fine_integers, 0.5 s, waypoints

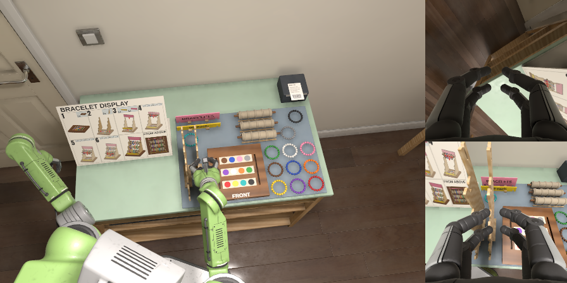R 517 14 215, 66 35 -66, 48 -88 2, 15, tips 18 -17 146, 18 14 146, -18 15 146, -18 -14 146. L 320 594 125, 0 0 -100, 99 -15 0, 18, tips 18 17 146, 18 -17 147, -18 -17 147, -18 17 147. Base. Camera 69 -162 1474, 40 13 -91, 32 -95 1
51702,1394,21455,-26174,-6829,-11804,1524,1843,-1717,14602,1842,1406,14570,-1842,1504,14597,-1842,-1415,14555,32035,59407,12496,23861,20419,-7,1788,1843,1711,14629,1842,-1678,14663,-1842,-1662,14664,-1842,1669,14660,0,0,0

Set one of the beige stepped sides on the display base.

50122,3124,21219,-26191,-5952,-12168,1795,1842,-1688,14588,1842,1729,14645,-1842,1688,14671,-1842,-1730,14628,32076,59370,12499,23865,20422,0,1838,1842,1736,14615,1842,-1709,14695,-1842,-1709,14694,-1842,1715,14692,16,15,1
